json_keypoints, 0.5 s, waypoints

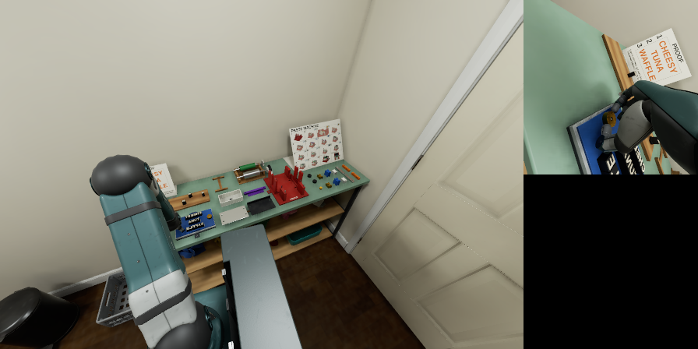R 191 -488 18, -21 -15 -97, 56 -83 1, 15, tips 17 26 107, 17 67 107, 6 44 74. Base. Head -105 41. Camera -82 92 797, -20 -73 -66, -97 26 0
{"arm": {"points": [216.8, -470.1, 133.4, 181.5, -473.9, 17.5, 200.9, -502.6, 17.7], "thumb": [16.9, 25.9, 106.8], "index": [17.2, 67.4, 107.4], "middle": [6.4, 43.7, 74.3]}, "base": [0.0, 0.0, 0.000], "head": [-1.834, 0.721]}

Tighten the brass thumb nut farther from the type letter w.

{"arm": {"points": [216.5, -470.6, 132.3, 185.0, -480.0, 16.5, 196.1, -496.6, 16.5], "thumb": [17.9, 37.4, 102.0], "index": [19.2, 53.6, 102.8], "middle": [6.4, 43.7, 71.3]}, "base": [0.1, 0.0, 0.000], "head": [-1.826, 0.721]}
